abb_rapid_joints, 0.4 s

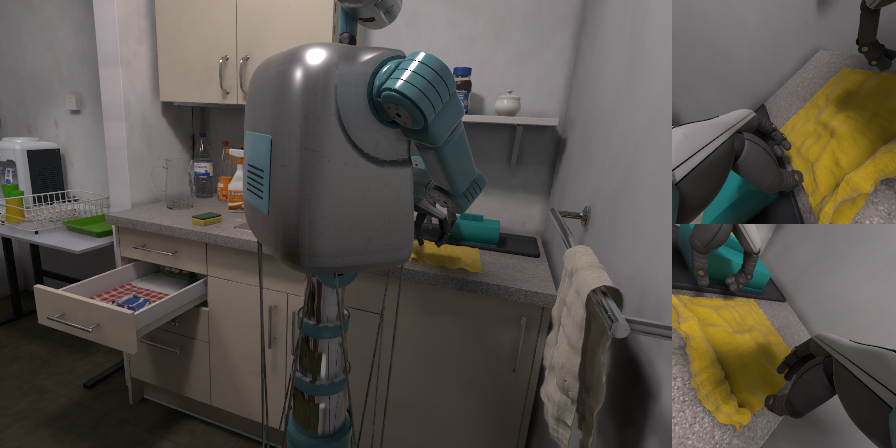R joints 52 -16 -87 71 12 -103 106, 396 112 366, 2 -1 -100, 91 -42 2, 34, tips 15 22 124, 21 72 125, 4 71 125. L joints 46 40 -49 72 75 -53 -33, 546 250 367, 1 -2 -100, -69 72 -2, 34, tips 15 -22 125, 21 -71 126, 4 -72 126. Torso joints 472. Base. Camera -396 -807 706, 44 86 -25, 89 -45 5
T_ROB_R: MoveAbsJ [51.7,-15.7,-86.6,71.3,12.4,-103.0,105.8], vmax, fine, tool0;
T_ROB_R: g_MoveTo 34.3;
T_ROB_R: Set_thumb [15.5,22.1,124.3];
T_ROB_R: Set_index [21.3,71.6,125.0];
T_ROB_R: Set_middle [4.0,71.3,124.9];
T_ROB_L: MoveAbsJ [45.8,39.7,-48.7,72.5,75.3,-52.8,-32.6], vmax, fine, tool0;
T_ROB_L: g_MoveTo 34.1;
T_ROB_L: Set_thumb [15.3,-22.5,124.7];
T_ROB_L: Set_index [21.1,-71.4,125.5];
T_ROB_L: Set_middle [4.2,-71.8,125.6];
Set_torso [472.0];
Set_base [0.0,0.0,0.0];

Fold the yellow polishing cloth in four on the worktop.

T_ROB_R: MoveAbsJ [55.3,-16.0,-87.8,68.5,16.9,-103.9,110.3], vmax, fine, tool0;
T_ROB_R: g_MoveTo 34.5;
T_ROB_R: Set_thumb [15.2,21.6,124.5];
T_ROB_R: Set_index [20.8,72.2,125.0];
T_ROB_R: Set_middle [4.0,72.0,125.0];
T_ROB_L: MoveAbsJ [48.0,37.1,-48.8,68.7,76.7,-53.8,-36.0], vmax, fine, tool0;
T_ROB_L: g_MoveTo 34.0;
T_ROB_L: Set_thumb [15.3,-21.7,124.8];
T_ROB_L: Set_index [21.1,-71.4,125.6];
T_ROB_L: Set_middle [3.9,-71.3,125.6];
Set_base [-0.1,0.1,0.0];
